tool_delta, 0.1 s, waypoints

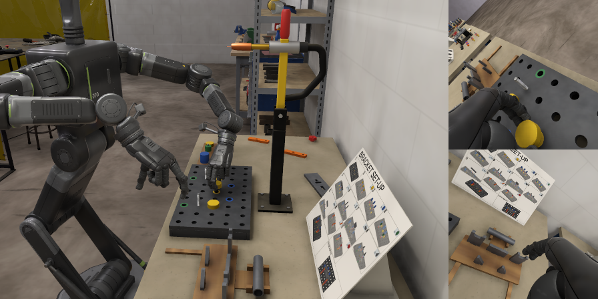R -153 448 819, 0 100 0, 96 0 -27, 96, tips 15 -12 123, 24 105 124, 6 106 125, -10 40 66, -22 39 60. L -28 632 1203, -1 100 0, 34 0 94, 33, tips 15 -23 124, 24 -70 125, 7 -71 125, -10 -43 56, -22 -41 51. Base. Camera 670, 0 39 92, 100 0 0

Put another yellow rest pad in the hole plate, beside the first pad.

R500500500500500500500t500500500i499500500m500500500r500500500l501500501 L499501504500500500486t502484496i499509498m500508498r501500500l501501501 B500500500
